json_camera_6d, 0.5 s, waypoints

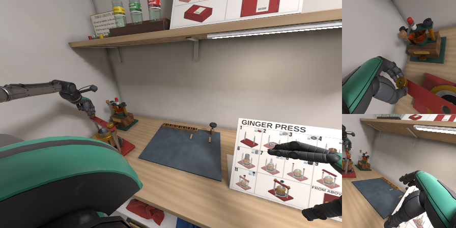R 257 140 244, -44 49 76, -15 -87 47, 96, tips 15 -12 123, 21 106 124, 4 106 125, -13 107 122, -28 104 102. L -469 5 670, 5 87 49, 35 44 -83, 19, tips 20 -30 124, 24 -66 125, 5 -63 125, -10 -42 56, -22 -42 51. Base. Head 46 26. Camera 526, -5 -87 -48
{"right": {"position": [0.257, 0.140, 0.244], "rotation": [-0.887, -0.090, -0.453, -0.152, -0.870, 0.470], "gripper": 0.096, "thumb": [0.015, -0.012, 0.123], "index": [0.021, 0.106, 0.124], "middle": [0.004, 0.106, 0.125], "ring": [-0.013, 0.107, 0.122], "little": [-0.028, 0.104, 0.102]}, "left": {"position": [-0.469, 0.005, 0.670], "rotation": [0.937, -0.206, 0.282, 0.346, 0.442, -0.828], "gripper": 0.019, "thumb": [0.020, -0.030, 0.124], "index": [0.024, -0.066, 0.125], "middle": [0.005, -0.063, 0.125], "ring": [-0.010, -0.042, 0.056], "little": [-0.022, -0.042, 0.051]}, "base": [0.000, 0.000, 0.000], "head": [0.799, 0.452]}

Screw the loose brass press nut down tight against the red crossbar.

{"right": {"position": [0.257, 0.140, 0.245], "rotation": [-0.887, -0.090, -0.453, -0.151, -0.870, 0.470], "gripper": 0.096, "thumb": [0.015, -0.012, 0.123], "index": [0.021, 0.106, 0.124], "middle": [0.004, 0.106, 0.125], "ring": [-0.013, 0.107, 0.122], "little": [-0.028, 0.104, 0.102]}, "left": {"position": [-0.466, 0.004, 0.672], "rotation": [0.992, -0.101, 0.074, 0.113, 0.475, -0.873], "gripper": 0.005, "thumb": [0.011, -0.054, 0.114], "index": [0.022, -0.052, 0.120], "middle": [0.006, -0.054, 0.121], "ring": [-0.010, -0.042, 0.056], "little": [-0.021, -0.042, 0.051]}, "base": [0.000, 0.000, 0.000], "head": [0.797, 0.450]}
